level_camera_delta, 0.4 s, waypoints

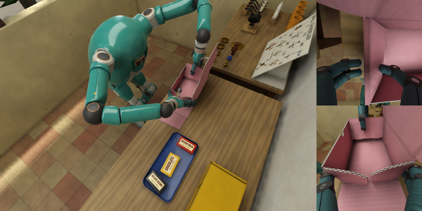R 94 744 527, 42 57 70, 86 0 -51, 126, tips 0 -83 141, 12 84 140, -12 82 142. L 191 736 717, -5 100 -7, -53 -9 -84, 35, tips 0 29 132, 12 -23 130, -12 -23 131. Base. Camera 785, -5 84 54, 100 6 0

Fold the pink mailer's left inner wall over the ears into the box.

R500500500499501500500t500506503i500494503m500496502 L502525502514500492495t500496499i500500500m500500500 B500500500
